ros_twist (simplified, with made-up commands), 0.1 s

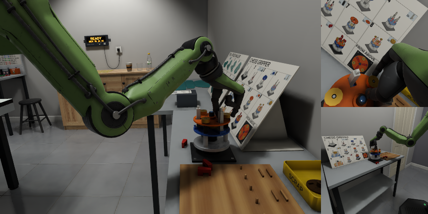R 598 -256 131, 5 9 -99, 89 -46 0, 18, tips 15 24 124, 15 69 126, 7 45 63, -10 42 56. Base. Camera 53 -676 352, 56 78 -27, 80 -59 -5

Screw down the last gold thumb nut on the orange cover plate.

twist: {linear: {x: 0.000, y: 0.000, z: 0.015}, angular: {x: 0.00, y: 0.00, z: 0.00}}
gripper: {position: 0.021}
thumb: {thumb_x: 0.000, thumb_y: 0.000, thumb_z: 0.000}
index: {index_x: 0.000, index_y: 0.000, index_z: 0.000}
middle: {middle_x: 0.000, middle_y: 0.000, middle_z: 0.000}
ring: {ring_x: 0.000, ring_y: 0.000, ring_z: 0.000}
cmd_vel: {linear: {x: 0.000, y: 0.000}, angular: {z: 0.00}}
